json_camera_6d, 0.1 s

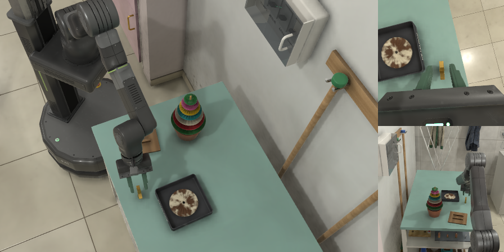R -172 209 1439, 8 82 57, -96 22 -18, 36. Base. Camera 1454, 5 -49 -87
{"arm": {"position": [-0.172, 0.209, 1.439], "rotation": [0.275, 0.529, -0.803, -0.958, 0.224, -0.180], "gripper": 0.036}, "base": [0.000, 0.000, 0.000]}

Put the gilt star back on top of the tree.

{"arm": {"position": [-0.173, 0.211, 1.444], "rotation": [0.274, 0.530, -0.803, -0.958, 0.223, -0.180], "gripper": 0.036}, "base": [0.000, 0.000, 0.000]}
